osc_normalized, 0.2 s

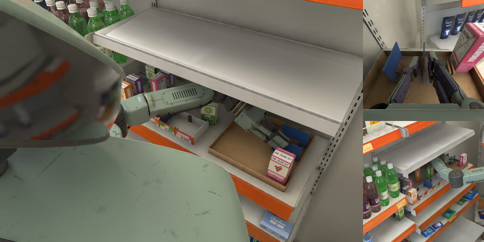R 686 -323 818, -37 -83 -42, -91 41 0, 19. Base. Camera 70 -172 1417, 72 19 -67, 22 -97 -4

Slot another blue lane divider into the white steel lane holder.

[0.000, 0.000, 0.000, 0.003, -0.006, -0.001, 1.00, 0.000, 0.000, 0.000]
